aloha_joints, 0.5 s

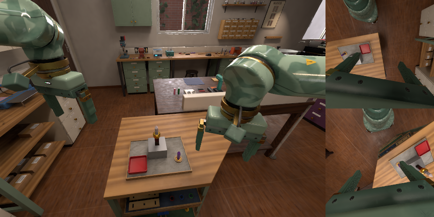R joints 119 25 -97 108 -102 104 -131, 406 -69 296, 0 0 -100, 0 100 0, 110. L joints 0 126 20 118 157 -99 65, 361 341 364, 0 0 -100, 0 100 0, 110. Torso joints 343. Base. Camera 149 20 579, 80 23 -55, 28 -96 0
[0.003, 2.197, 0.350, 2.067, 2.744, -1.735, 1.138, 1.00, 2.085, 0.432, -1.701, 1.886, -1.782, 1.813, -2.293, 1.00, 0.343, 0.000, 0.000, 0.000]

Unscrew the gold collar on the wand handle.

[0.002, 2.200, 0.352, 2.067, 2.746, -1.734, 1.138, 1.00, 2.085, 0.436, -1.701, 1.889, -1.782, 1.813, -2.293, 1.00, 0.343, 0.001, 0.086, 0.060]
